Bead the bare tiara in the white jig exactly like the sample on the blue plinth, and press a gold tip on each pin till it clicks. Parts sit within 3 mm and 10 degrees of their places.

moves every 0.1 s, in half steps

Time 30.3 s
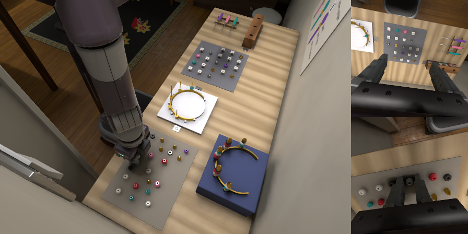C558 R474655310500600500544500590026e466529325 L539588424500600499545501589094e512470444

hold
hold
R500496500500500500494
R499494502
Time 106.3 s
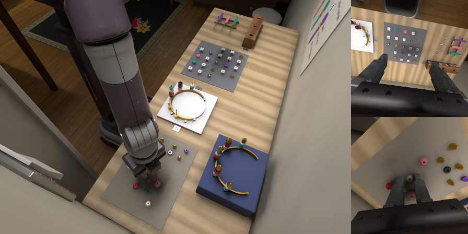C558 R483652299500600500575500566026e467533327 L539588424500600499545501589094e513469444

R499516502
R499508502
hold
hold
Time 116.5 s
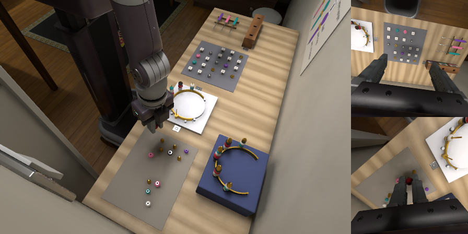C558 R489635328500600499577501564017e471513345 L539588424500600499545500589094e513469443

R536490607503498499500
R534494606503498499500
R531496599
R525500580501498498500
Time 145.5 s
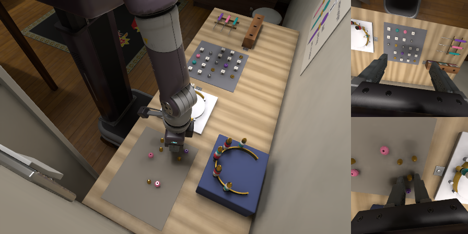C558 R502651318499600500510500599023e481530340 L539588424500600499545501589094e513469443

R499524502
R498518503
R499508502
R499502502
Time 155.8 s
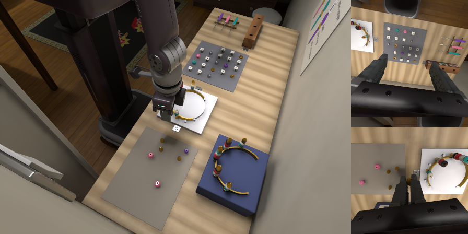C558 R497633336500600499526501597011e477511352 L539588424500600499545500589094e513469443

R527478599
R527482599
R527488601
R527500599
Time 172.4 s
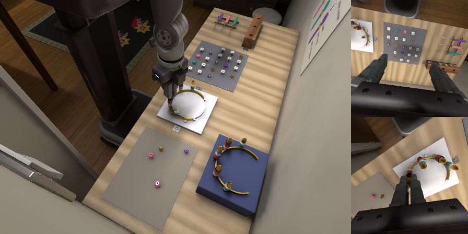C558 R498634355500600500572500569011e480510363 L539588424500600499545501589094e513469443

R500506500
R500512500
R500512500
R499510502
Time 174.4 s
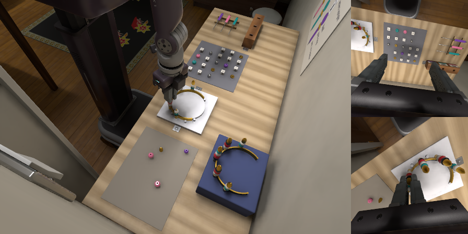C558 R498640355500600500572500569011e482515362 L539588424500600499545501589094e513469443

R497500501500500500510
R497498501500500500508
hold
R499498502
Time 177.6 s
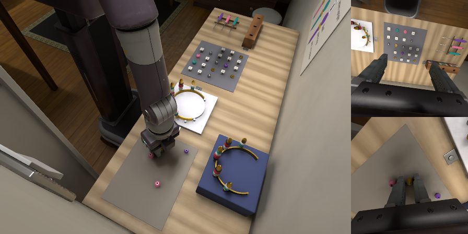C558 R492655316499600500579500561022e475533337 L539588424500600499545501589094e513469443

hold
hold
R499498502500500500478
hold
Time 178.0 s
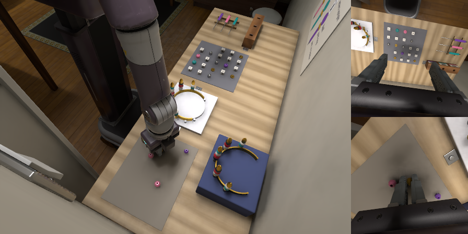C558 R492655316499600500579500561012e475533337 L539588424500600499545501589094e513469443

hold
hold
R501494503
R501480503
R502464508
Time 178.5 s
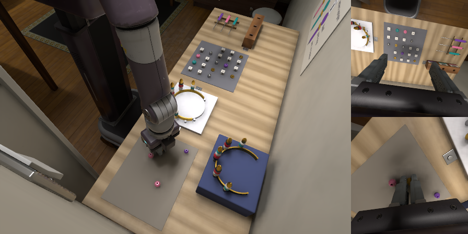C558 R492654316499600500579500561011e475532337 L539588424500600499545501589094e513469443

R508452530500498500500
R517444553500496500500
R526446569500494500500
R531454582503492499500
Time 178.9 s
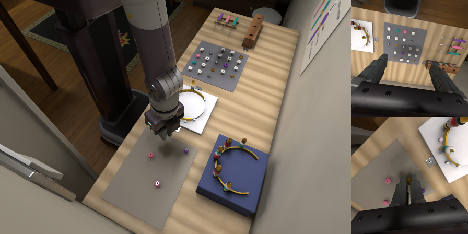C558 R496642325500600499577501563011e476520345 L539588424500600499545500589094e513469443

R532466588503490499500
R532476585503490499500
R523488569503494499500
R517498550502496501500e510498531
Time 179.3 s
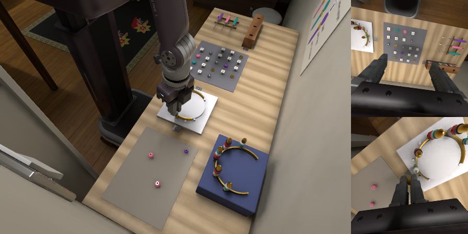C558 R502637342500600499573501568011e481514356 L539588424500600499545501589094e513469443

R509500526e504502515
Re501500503
hold
hold
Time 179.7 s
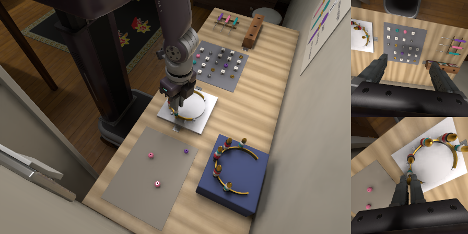C558 R503637346499600500573500569011e482515358 L539588424500600499545501589094e513469444

R499506502
R499514504
R499514504
R499510502
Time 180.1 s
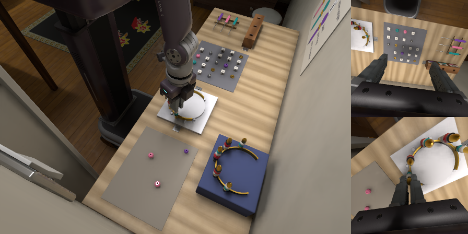C558 R503639346499600500573501569011e482517358 L539588424500600499545501589094e513469444

R497506501
R497506501
R499508502
R499510502
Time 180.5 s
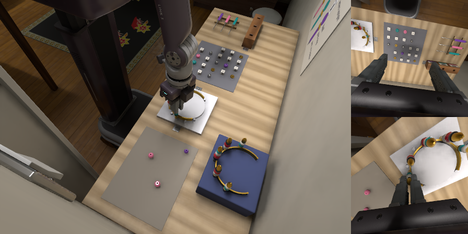C558 R503641346500600500573501569011e483518357 L539588424500600499545501589094e513469444

R499512502
R499514502
R498514503501498498500
R498510503
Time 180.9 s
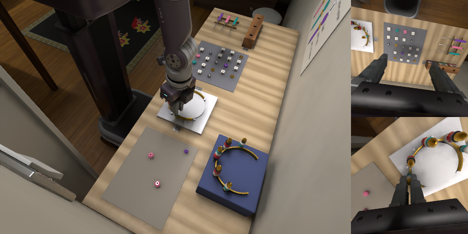C558 R503643346500600500572500569011e483519357 L539588424500600499545501589094e513469444

R498510503500500500500
hold
hold
hold
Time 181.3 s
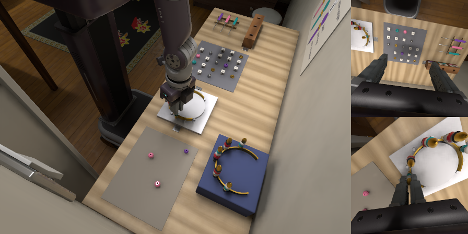C558 R503643346500600500572500569011e483519357 L539588424500600499545501589094e513469444

hold
hold
R498504503
R498500503500500500510
R498500503500500500508
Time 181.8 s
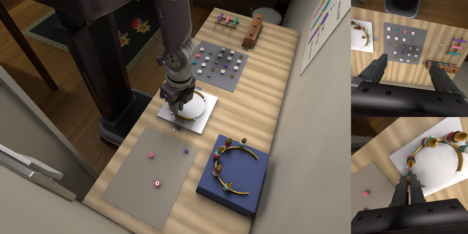C558 R503643346500600500572500569011e483519357 L539588424500600499545501589094e513469444

hold
R499496502
R499494502
R499482502
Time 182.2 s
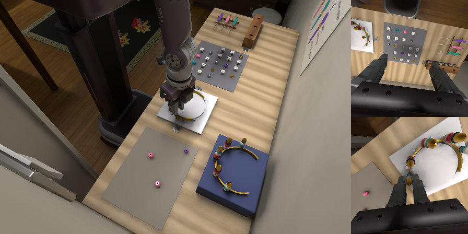C558 R503642346500600500572500569019e483519357 L539588424500600499545501589094e513469444

R499464502
R497440505
R494420508
R491410516502494501500
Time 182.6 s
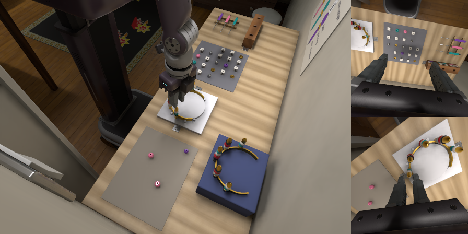C558 R503633346500600500572500569019e479508360 L539588424500600499545501589094e513469444

R490410525502486501540
R485414536500478500540
R480422550502472501540e464432538 Le501500498
R475440561501470503535e481438535 Le502500497
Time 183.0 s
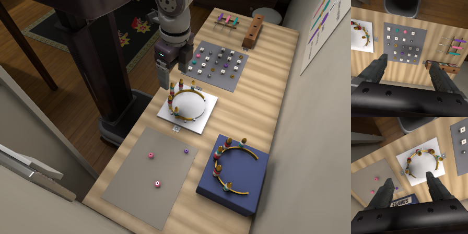C558 R501614353501600499563500578073e470492368 L539588424500600499545501589094e513469444

R474460567501470503500e495448533 Le503500499
R476478559502474501500e502464526 Le498500499
R482490544502482501500e503480517
R489496524e507492507 Le502498501
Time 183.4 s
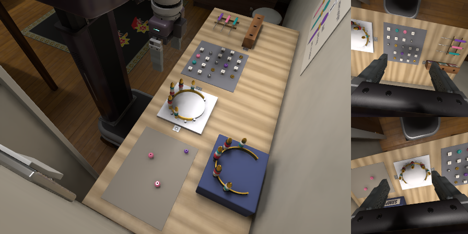C558 R495606366500600499545501589094e469484374 L539588424500600499545501589094e513469443

hold
R499500502503498499500
hold
R499500502500500500500
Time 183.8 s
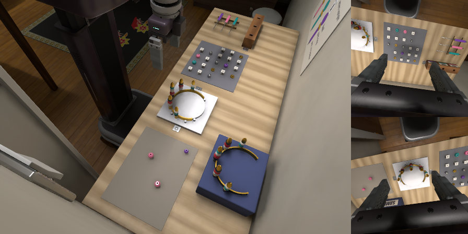C558 R495606367500600500544500590094e470484374 L539588424500600499545501589094e513469443

hold
hold
R497498501
hold
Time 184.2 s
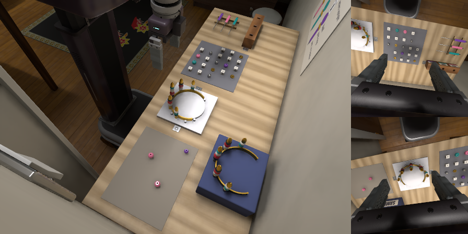C558 R495606367500600500544500590094e470484374 L539588424500600499545501589094e513469443

hold
hold
hold
hold
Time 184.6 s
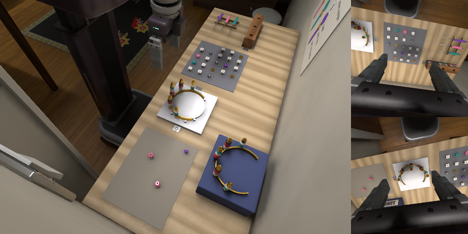C558 R495606367500600500544500590094e470484374 L539588424500600499545501589094e513469443

hold
hold
hold
hold
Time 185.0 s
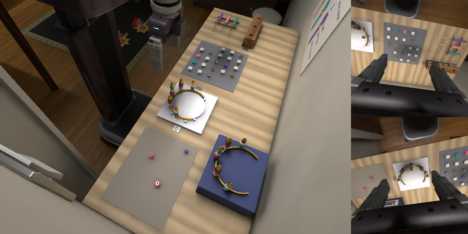C558 R495606367500600500544500590094e470484374 L539588424500600499545501589094e513469443

done
